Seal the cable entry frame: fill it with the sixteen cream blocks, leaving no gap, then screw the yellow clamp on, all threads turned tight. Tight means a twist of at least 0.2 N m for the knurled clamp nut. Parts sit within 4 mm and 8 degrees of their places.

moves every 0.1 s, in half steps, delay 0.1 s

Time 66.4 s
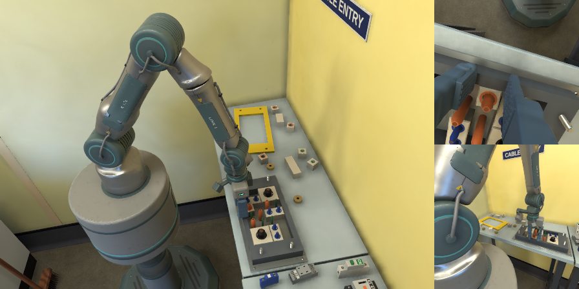C542 R497731435501600501486499599037e457581442

hold
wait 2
R498472502
R499450504
R502446516
R506462533500498500504
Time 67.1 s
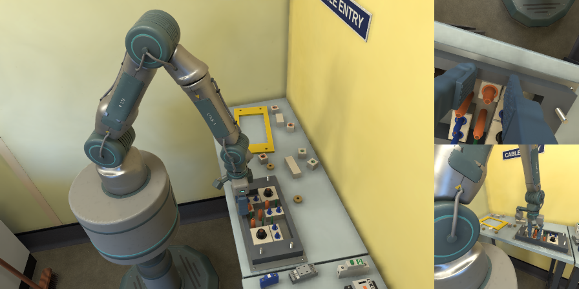C542 R497725435501600501486499599037e451577444

R518478564498494500500
R525490590498490500500
R529496603500488500500
R527498605502488500500
R528496607502488500500
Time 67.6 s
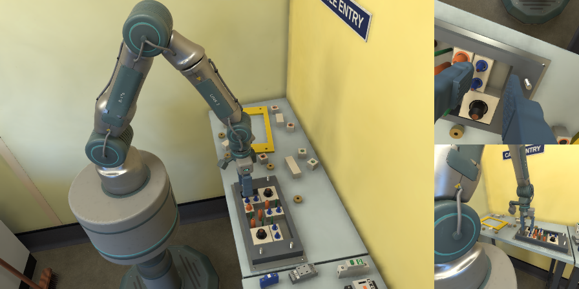C542 R502721452501600500480500598041e451577453

R528498609500486500500
R530498609500486500500
R530500607502486500500
R529506603502488500500
R528516597502490500500
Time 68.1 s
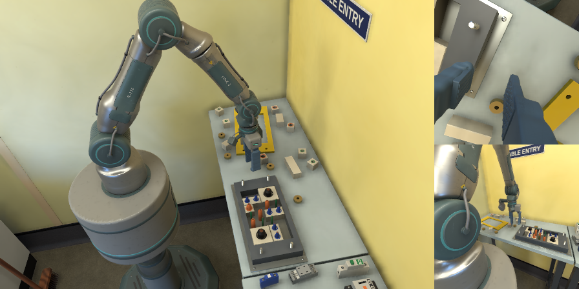C542 R511721482501600500467500595041e456581470

R520528576
R513534551502496498500
R505524522502498498500
R501508506
hold
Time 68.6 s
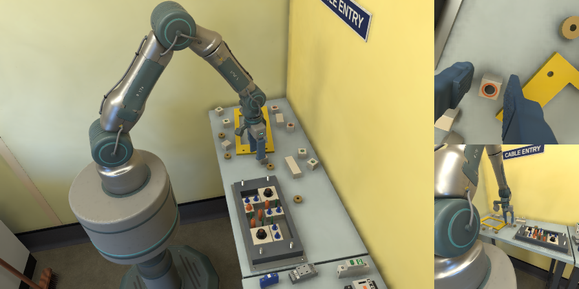C542 R515727497501600500463501593041e461587477

hold
hold
hold
R500498498
hold
hold
